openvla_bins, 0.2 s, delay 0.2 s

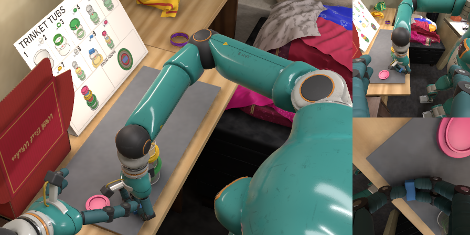R -91 221 1261, -1 73 69, -56 -57 60, 10, tips 0 -15 129, 12 12 130, -12 13 130. L -143 132 931, 45 -24 86, 88 28 -38, 126, tips 0 75 145, 12 -74 147, -12 -74 147. Base. Camera 1048, 1 -72 -70

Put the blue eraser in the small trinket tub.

128 108 109 128 132 132 0 128 128 128 128 128 128 128 128 128 128 128 128 128 128 128 255 128 128 128 128 128 128 128 128 128 128 128 128
